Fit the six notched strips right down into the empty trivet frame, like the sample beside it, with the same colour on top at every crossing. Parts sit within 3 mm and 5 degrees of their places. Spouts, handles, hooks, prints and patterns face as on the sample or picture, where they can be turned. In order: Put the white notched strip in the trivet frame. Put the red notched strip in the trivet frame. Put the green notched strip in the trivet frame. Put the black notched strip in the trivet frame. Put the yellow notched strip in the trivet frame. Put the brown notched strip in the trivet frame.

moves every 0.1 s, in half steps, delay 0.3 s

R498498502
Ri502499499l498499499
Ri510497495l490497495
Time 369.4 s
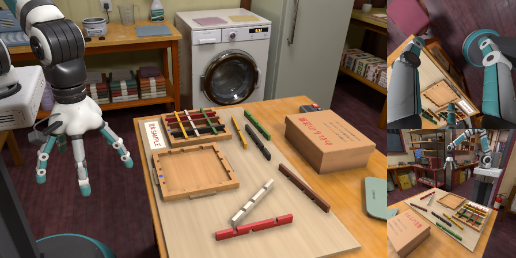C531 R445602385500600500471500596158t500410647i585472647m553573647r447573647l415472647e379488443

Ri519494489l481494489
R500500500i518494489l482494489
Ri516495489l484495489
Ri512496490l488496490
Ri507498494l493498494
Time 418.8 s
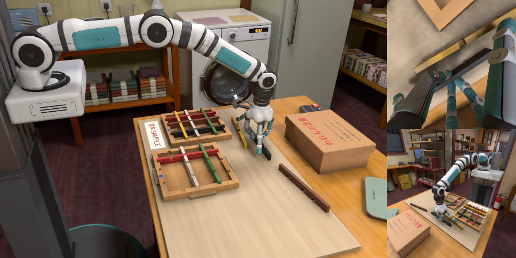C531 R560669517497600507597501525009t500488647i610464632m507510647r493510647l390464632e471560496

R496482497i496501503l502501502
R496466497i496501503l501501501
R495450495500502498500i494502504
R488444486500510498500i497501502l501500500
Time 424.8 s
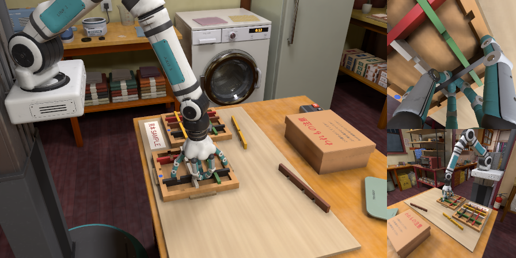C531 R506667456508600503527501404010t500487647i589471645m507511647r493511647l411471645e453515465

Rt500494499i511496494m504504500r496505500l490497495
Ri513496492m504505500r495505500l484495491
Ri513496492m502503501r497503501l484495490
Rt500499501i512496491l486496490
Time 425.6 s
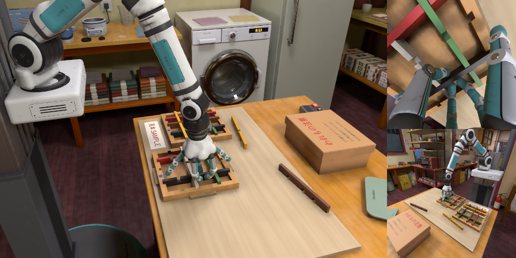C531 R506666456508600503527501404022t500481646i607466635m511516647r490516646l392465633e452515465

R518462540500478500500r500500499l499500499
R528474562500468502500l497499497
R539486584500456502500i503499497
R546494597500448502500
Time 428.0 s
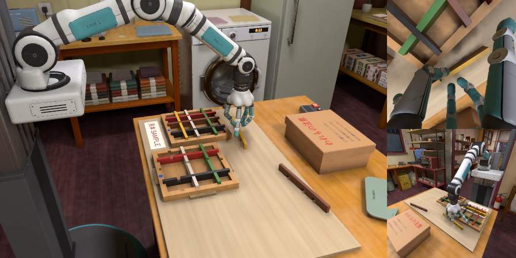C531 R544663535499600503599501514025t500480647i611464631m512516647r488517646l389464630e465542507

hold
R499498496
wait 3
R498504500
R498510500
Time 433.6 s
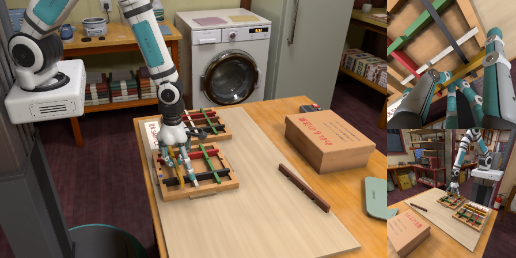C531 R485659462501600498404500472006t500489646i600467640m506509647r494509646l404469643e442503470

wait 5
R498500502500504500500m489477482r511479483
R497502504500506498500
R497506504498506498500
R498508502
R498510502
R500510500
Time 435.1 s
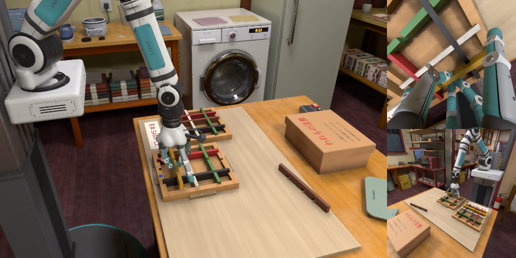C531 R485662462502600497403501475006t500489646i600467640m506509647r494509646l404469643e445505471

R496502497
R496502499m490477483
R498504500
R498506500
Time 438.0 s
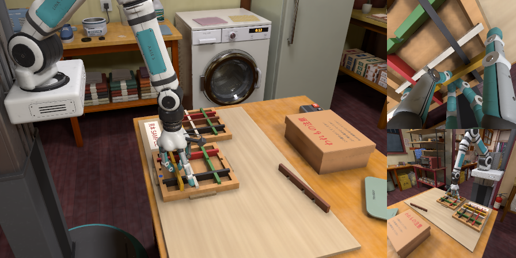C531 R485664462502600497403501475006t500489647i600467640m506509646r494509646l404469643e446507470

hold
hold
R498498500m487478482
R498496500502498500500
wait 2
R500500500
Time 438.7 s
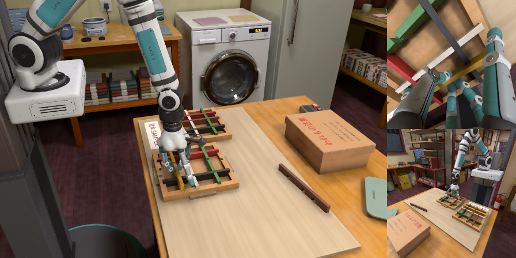C531 R485664462501600497403501475006t500489647i600467640m506509646r494509646l404469643e446507470

R500504500
R498506500
R498506500
R498506500
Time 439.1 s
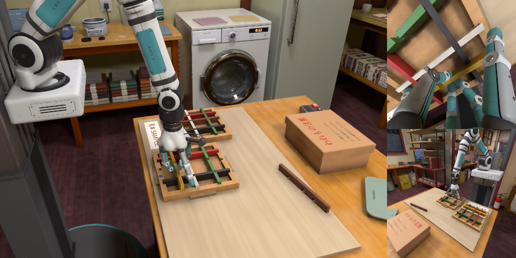C531 R485664462501600497403501475006t500489647i600467640m506509646r494509646l404469643e446507470

R498506500
R498506500
R498506500
hold
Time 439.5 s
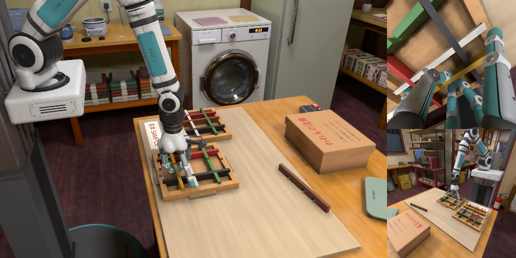C531 R485666462501600498403501475006t500489647i600467640m506509646r494509646l404469643e448509470

hold
Rt500516490m492487491r507488491
R498502500t500502499m499499499r501499499
Rt500499500m500501500r500501500
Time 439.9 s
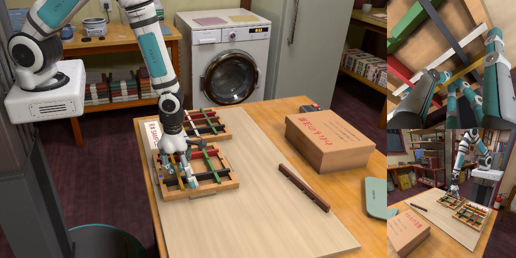C531 R485667462502600498403501475006t500489646i600467640m506509646r494509646l404469643e448509470

hold
Rt500499499m500500499r500500499
Rm500500499r500500499
Rt500496499m502502499r498503499
Rt500494500i506498495m504504500r497503500l492497494
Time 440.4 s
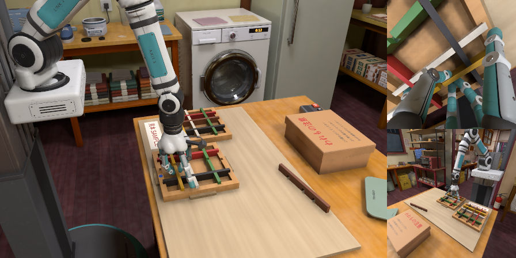C531 R485667462501600498403501475010t500487647i600467640m507511647r493511646l404469643e448509470

Rt500494500i509497493r497503501l488496491
Rt500497500i507498494l487496490
R498496500l490497492
R498492500t500501500i505499495l493498494
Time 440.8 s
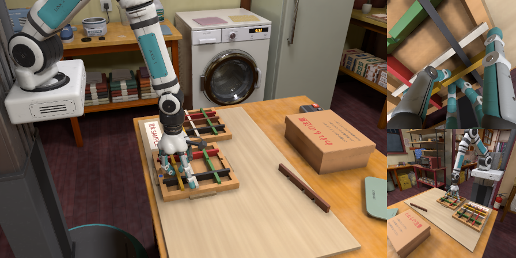C531 R485667462501600498403501475015t500483646i601467639m508512646r492513645l403468642e448509470

R498484500t500499500i506498495m501501500r498502500
R504470501500492498500
R513458504500482498500i503499497m501501500
R530460513500464500500
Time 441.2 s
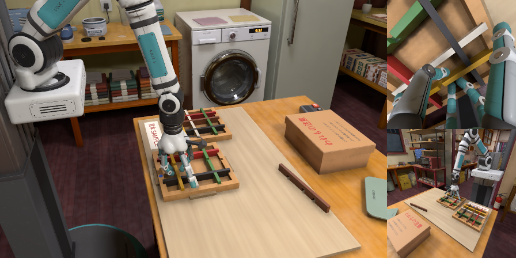C531 R485666462501600498403501475021t500481646i608465633m511515647r490515646l389464631e447508470

R549472521500446500500l499500499
R566486527500428500500i504499497
R576496531500414502500i504499496
R579498534500406502500
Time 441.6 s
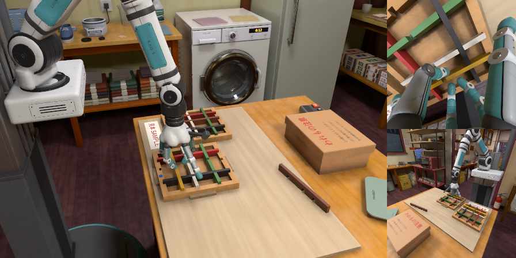C531 R488659464502600498408501461025t500480646i611464631m512516646r488516646l388464630e444504472

R581498534502404500500
R581498534502404500500
R581498534500404500500
R583498534500406500500
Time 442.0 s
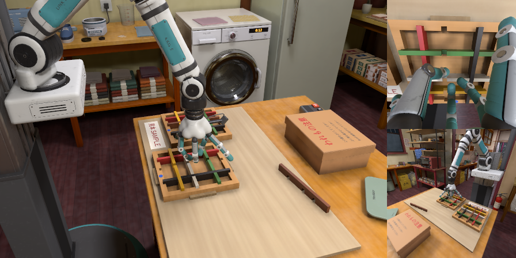C531 R504658471502600499447500415025t500479646i612464629m512516647r488517646l387464629e449509475

R583498534500406500500
R584500532500404500500
R583500534500404500500
R581498534500404500500
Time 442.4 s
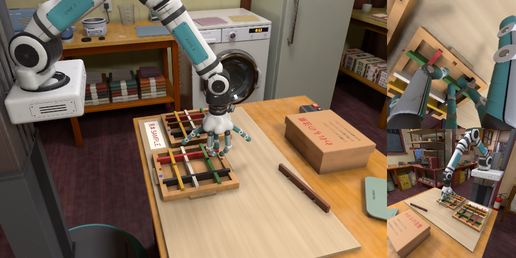C531 R522658478501600500515500401025t500479646i613463629m512516647r488517646l387464629e456517479

R581498534500404500500
R583498534500404498500
R581498534500404498500
R577498533500410498500
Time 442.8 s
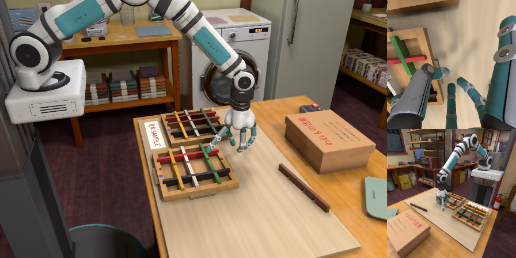C531 R543658487499600500582501443025t500479646i613463629m512516647r488517646l387464629e465532484

R572498530500416498500
R561498525500430498500
R548498518500446498500
R529496511500466498500
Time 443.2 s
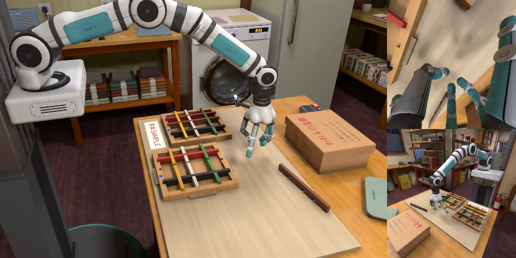C531 R560658494499600500600501508025t500479646i613463629m512516647r488517646l387464629e471550487

R513496504500482498500
hold
R498498500
hold
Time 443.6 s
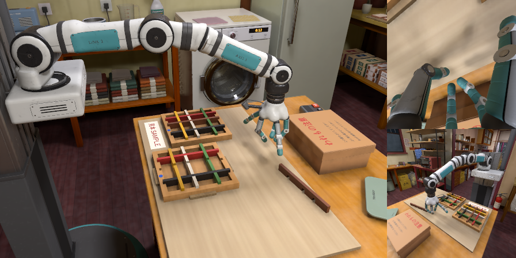C531 R569658498499600500591501540025t500479646i613463629m512516647r488517646l387464629e473562489

hold
hold
B500493500
B500481500
B500466500
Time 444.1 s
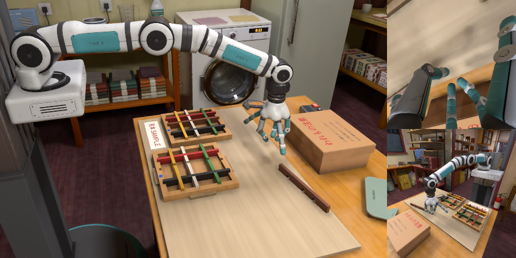C531 R570658498500600500590500543025t500479646i613463629m512516647r488517646l387464629e473563489

B499453500
B499444500
B499440500
B500441500
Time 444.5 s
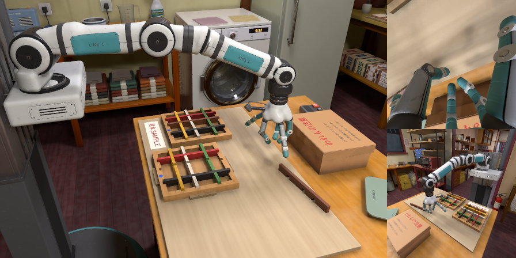C531 R572658489500600500590500543025t500479646i613463629m512516647r488517646l387464629e476563476

B500445501
B500453500
B499464500
B499477500
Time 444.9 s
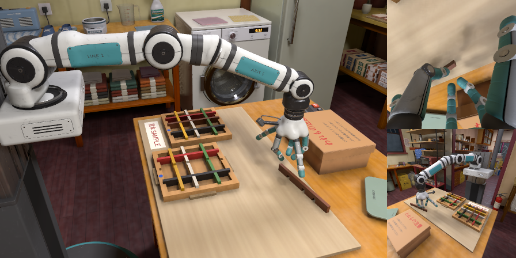C531 R578658467500600500590500543025t500479646i613463629m512516647r488517646l387464629e481563458

hold
hold
hold
hold
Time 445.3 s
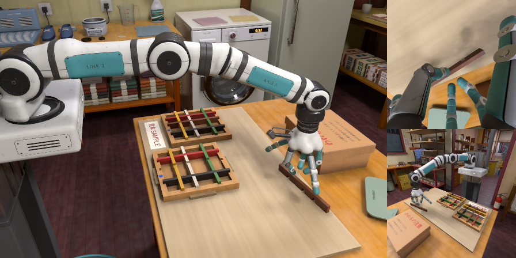C531 R583658451500600501590500543025t500479646i613463629m512516647r488517646l387464629e486563442

hold
hold
hold
hold
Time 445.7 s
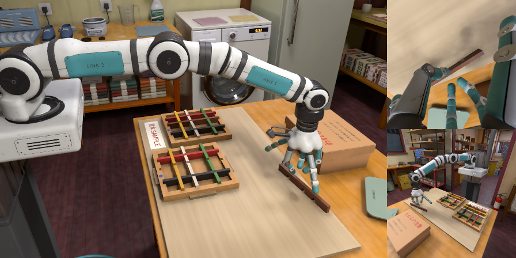C531 R582658452500600500590500543025t500479646i613463629m512516647r488517646l387464629e486563442

hold
R500498498502500498500
R503498496503500496500
R507504495505500495500
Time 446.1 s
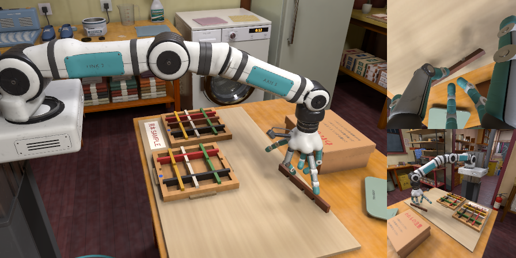C531 R582658451500600500590500543025t500479646i613463629m512516647r488517646l387464629e486563442

R509510495507500495500
R507518497505500497500
R502522500
R498518500
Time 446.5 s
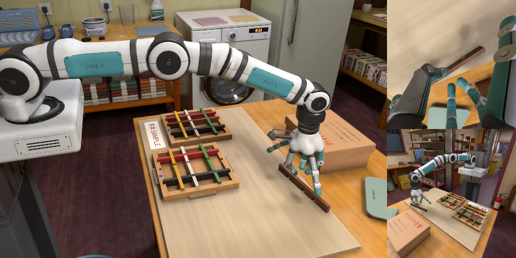C531 R584659451503600503590496543025t500479646i613463629m512516647r488517646l387464629e486563441

R496508499
R496502497
hold
hold
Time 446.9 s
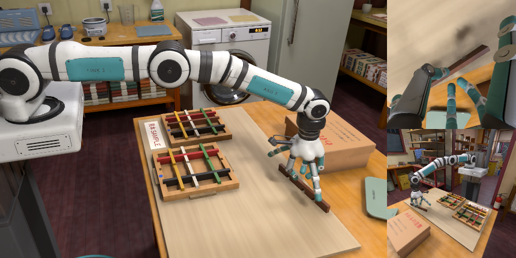C531 R585663451503600504590495543025t500479646i613463629m512516647r488517646l387464629e486568440

hold
hold
hold
R496496499
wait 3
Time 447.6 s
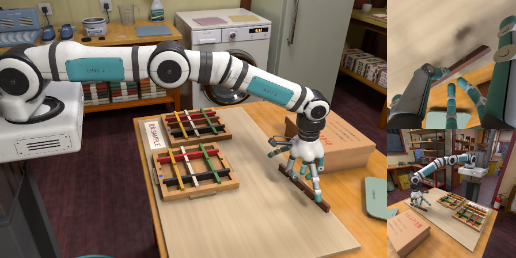C531 R585663451503600504590495543025t500479646i613463629m512516647r488517646l387464629e486568440

R496504499
R498510500
R498518500
R496520499t500501500m499499500r501499500
R496516499t500504500m497496500r503496500
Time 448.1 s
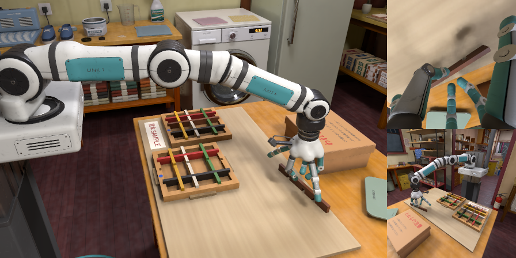C531 R585664451503600504590495543025t500479646i613463629m512516647r488517646l387464629e486569440

R498508500
Rt500504501m497496500r503496500
Rt500504501m497496500r503496500
Rt500504500m497496500r503496500
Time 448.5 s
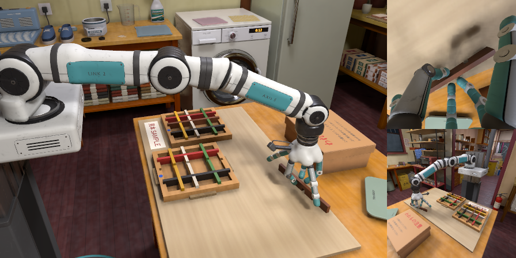C531 R585668451503600504590495543023t500481646i613463629m511515647r489516647l387464629e486572440

Rt500506500m497496500r503496500
Rt500502500m496495500r503495500
Rt500505497i499500501m497495497r503496497l501500501
Rt500516489i496501503m491487490r509488490l504501504
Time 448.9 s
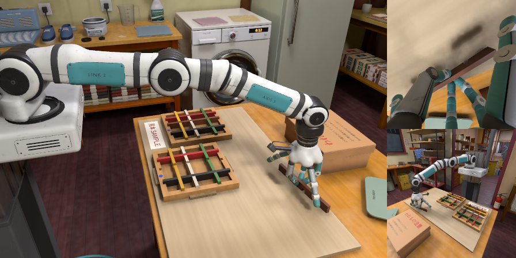C531 R585668451503600504590495543011t500486647i613463629m508511647r492511647l387464629e486573440

Rt500526481i494502505m486481483r514482483l506502505
Rt500528479i494502505m485480482r514481483l506502505
R496492499i494502505r514481484l506502505
R496482499i494502505l506502505
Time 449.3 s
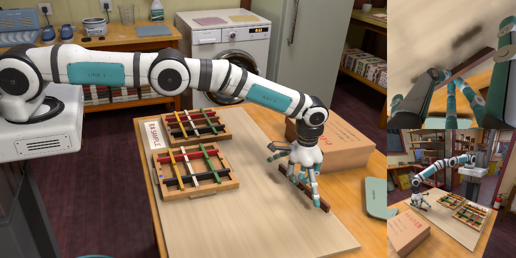C531 R585668451503600504590495543008t500487647i612464629m507509647r493509647l388464630e486573440

R494464499t500526481i494502504l506502505
R492450501500502498500i494502504l506502504
R479446505500512498500i494502504l506502504
R460456509500522500500i494502504l505501503
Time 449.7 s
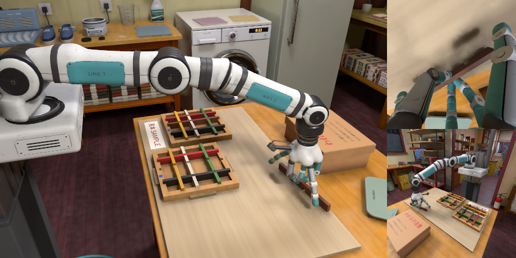C531 R585666451503600504590495543006t500488646i604466636m506508646r494509646l396466637e486569440

R441472514500532502500i494502504l506502503
R426488518500542502500i494502504r513481484
R411494521500552502500i494502503l504501502
R396496525500560502500i494502503l505501502
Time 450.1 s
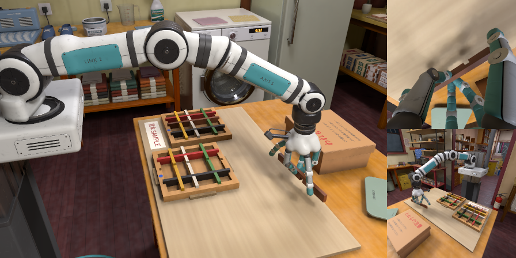C531 R581657452505600504594494535006t500488646i598468640m506508646r494509646l402468641e484553441

R387498530500564502500
R383500531500568502500
R381500531501570504500
R382498529501570504500
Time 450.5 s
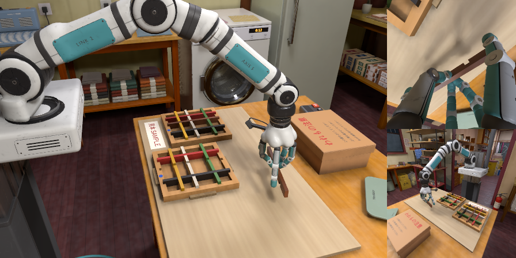C531 R563656457505600502600495498006t500488646i591470644m506508646r494509646l407470643e477533444

R384498529502570502500m487479483
R385498529502568502500
R390498526504564503500
R399498523504560503500
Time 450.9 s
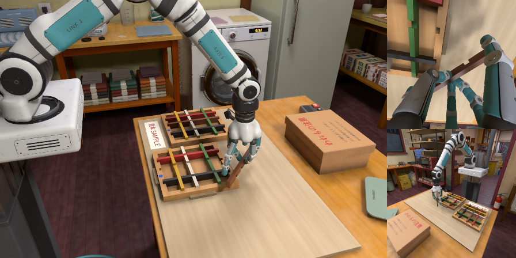C531 R535656464504600500583496444006t500488646i589471645m506508646r494509646l410470645e465515450

R413500522504552503500
R430500519502544502500
R447498511502532502500
R462498508502522500500
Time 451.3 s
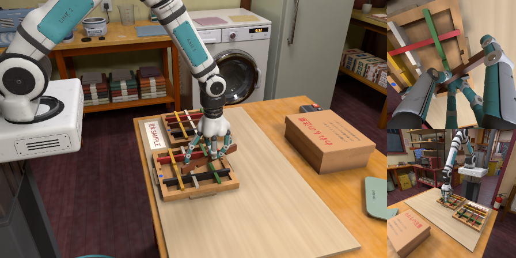C531 R512656470503600500549498413006t500488646i589471645m506508646r494508646l410470645e456507453

R475502502502514500500
R488506500
R496508499502502502500
R498510500
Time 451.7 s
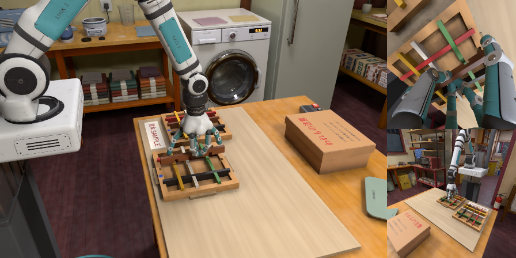C531 R501656473503600500529499404006t500488646i589471645m506508646r494509646l410470645e453504455

R498508498500500500500
R498504498
R498502498
hold
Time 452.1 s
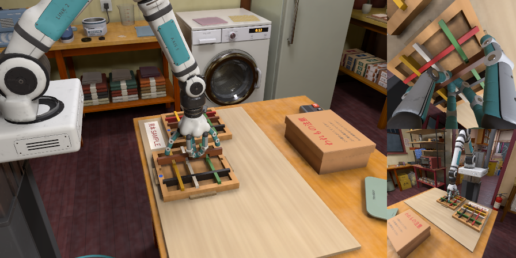C531 R501658473502600501527500404006t500488646i589471645m506508646r494509646l410470645e454505455

hold
hold
hold
hold
